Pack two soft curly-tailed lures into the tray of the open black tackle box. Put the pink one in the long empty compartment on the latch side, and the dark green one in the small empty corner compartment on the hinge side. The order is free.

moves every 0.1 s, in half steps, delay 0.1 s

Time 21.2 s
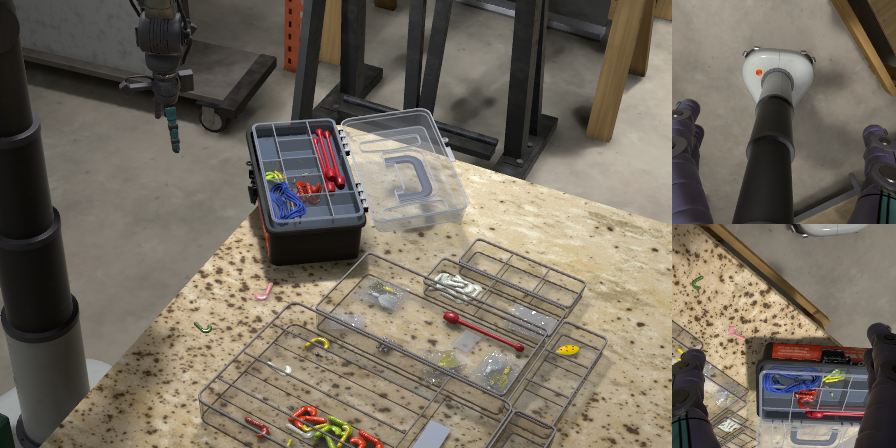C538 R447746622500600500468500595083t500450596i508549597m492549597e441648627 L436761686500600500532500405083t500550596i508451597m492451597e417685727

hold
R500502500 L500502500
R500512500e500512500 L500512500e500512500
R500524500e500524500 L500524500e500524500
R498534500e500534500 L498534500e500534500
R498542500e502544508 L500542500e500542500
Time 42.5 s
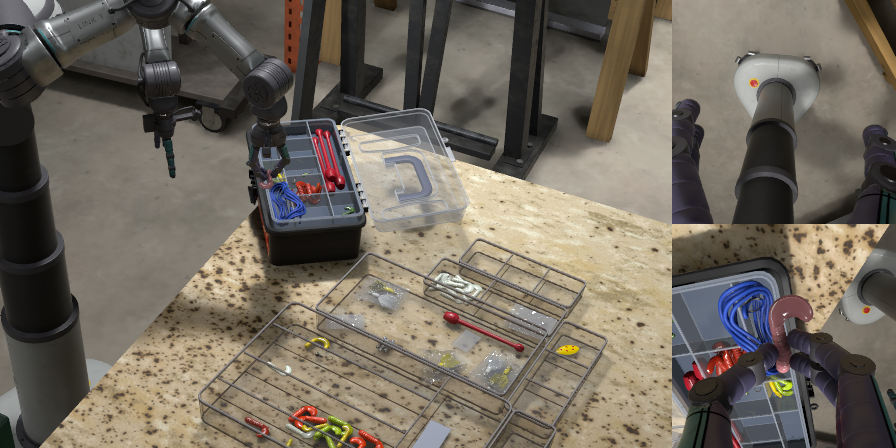C538 R486770636500600500401500487005t500491596i508507597m492507597e438702653 L436806686500600500532500405083t500550596i508451597m492451597e417730727

R494512624500474500500e481506535
R495520622500476500500e486520532
R494526618500480500500e490534531
R495530603502484498500
R496532587502488498500
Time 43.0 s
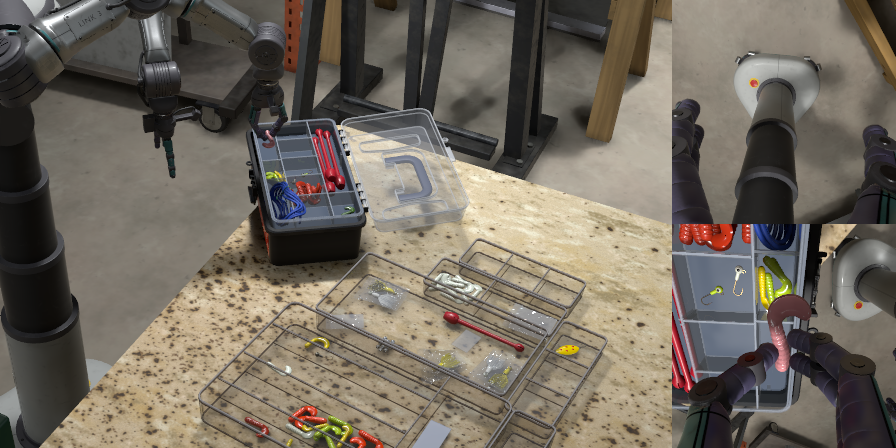C538 R484775669501600499406500466005t500491596i508507597m492507597e434709662 L436806686500600500532500405083t500550596i508451597m492451597e417730727

R496534560500492500500
R499530533
R501518512
R498506502502500500500
hold
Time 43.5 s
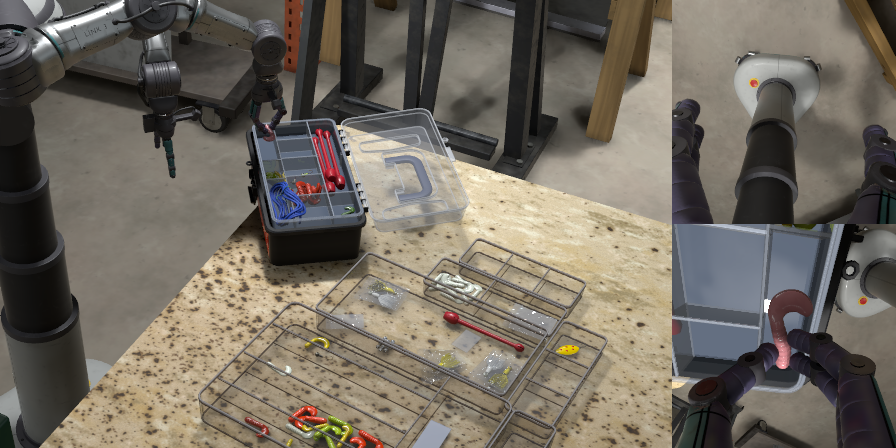C538 R484782680501600500408501462005t500491596i508507597m492507597e435717664 L436806686500600500532500405083t500550596i508451597m492451597e417730727

R500498500
hold
hold
R500508498
R500518498
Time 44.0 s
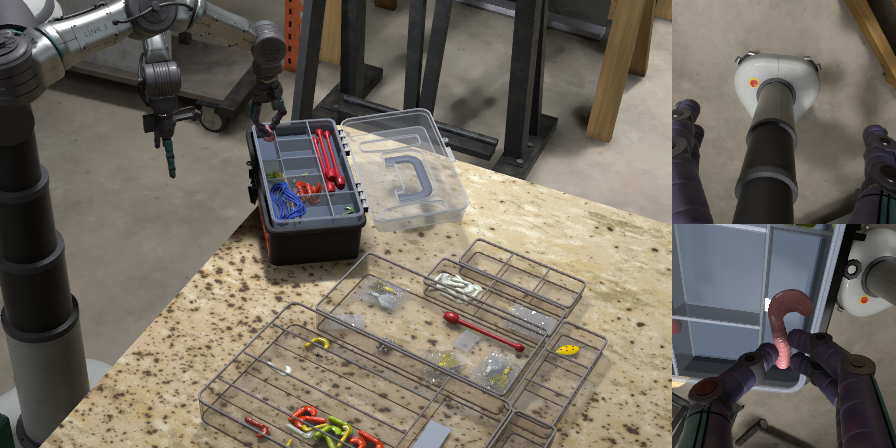C538 R484783680501600500408501461005t500491596i508507597m492507597e435717664 L436806686500600500532500405083t500550596i508451597m492451597e417730727

R500524498
R498526498
R498520500
R500514500
R500508500
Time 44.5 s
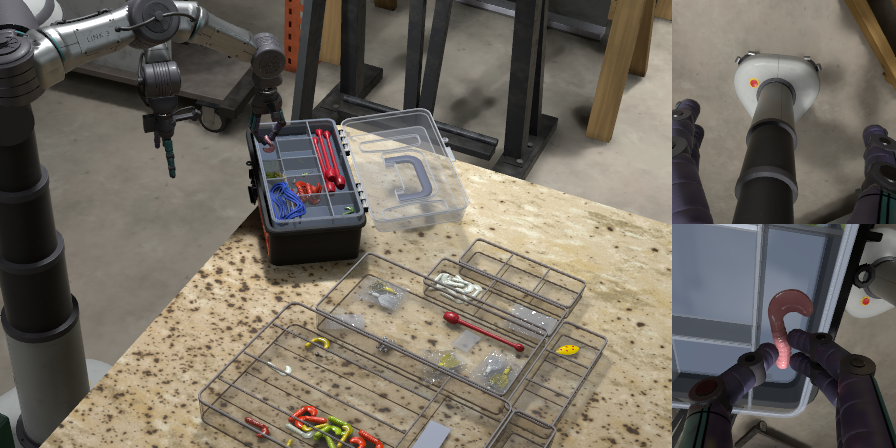C538 R483789680501600500408501461005t500491596i508507597m492507597e436722663 L436806686500600500532500405083t500550596i508451597m492451597e417730727

hold
hold
R500494500t500499500i500501500m500502500
R500486500t500495500i500506500m500506500
R498472500t500491499i500509499m500510499
R498454500t500490500i500511500m500511500e496460499
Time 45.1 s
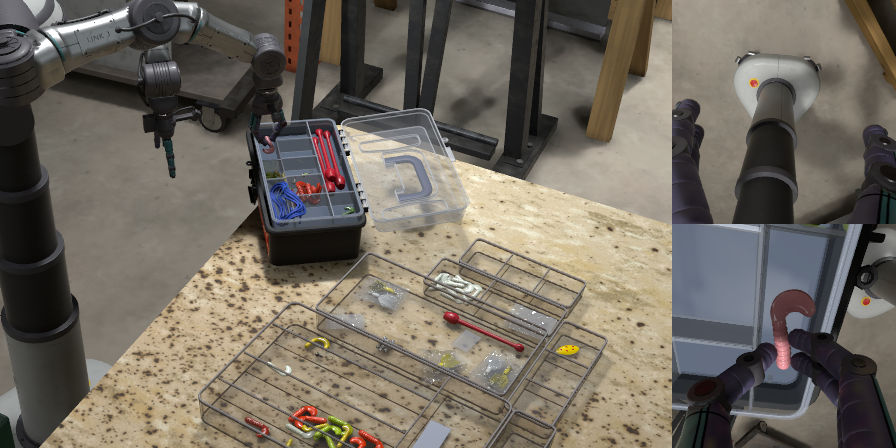C538 R483787680501600500408501461011t500489596i508510597m492510597e435720663 L436806686500600500532500405083t500550596i508451597m492451597e417730727

R500432500t500489500i500511500m500511500e495450497
R500420498t500491500i500510500m500510500e491446498
R498430498i500507500e490456500
R498448500e493470497
R498472500
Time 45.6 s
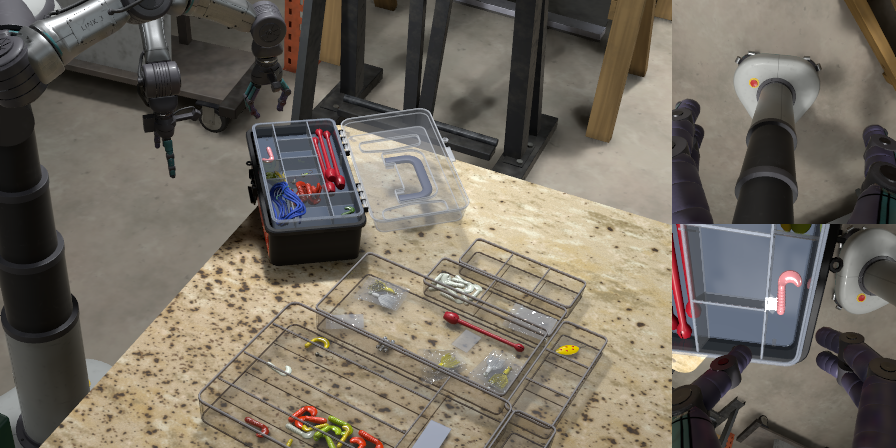C538 R483770680501600500408501461038t500475596i508524597m492524597e433707663 L436806686500600500532500405083t500550596i508451597m492451597e417730727

Rt500499500
R500498500
hold
hold
hold
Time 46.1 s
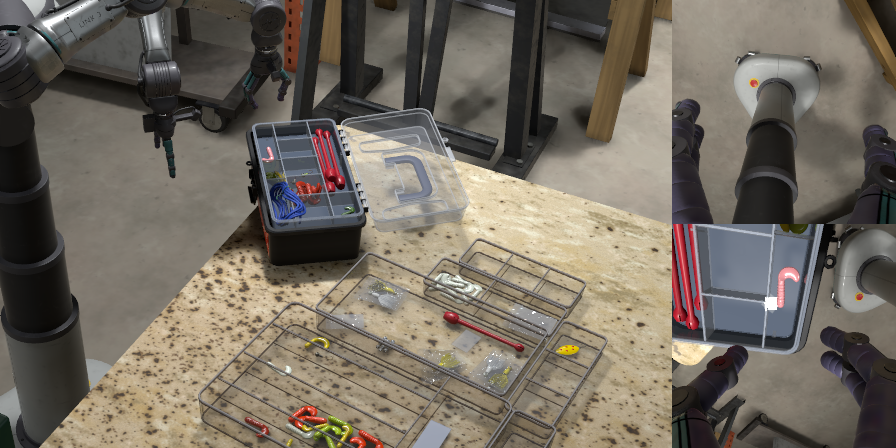C538 R483768680501600500408501461040t500474596i508525597m492525597e433707663 L436806686500600500532500405083t500550596i508451597m492451597e417730727

hold
hold
hold
hold
hold
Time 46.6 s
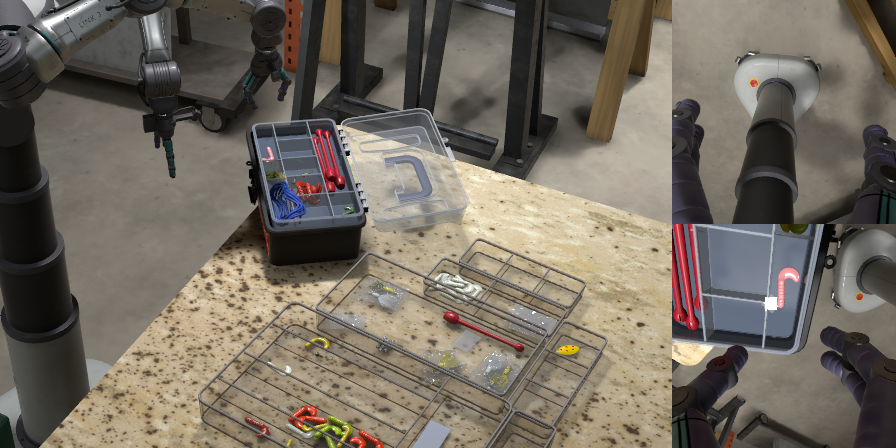C538 R483768680501600500408501461040t500474596i508525597m492525597e433707663 L436806686500600500532500405083t500550596i508451597m492451597e417730727

done
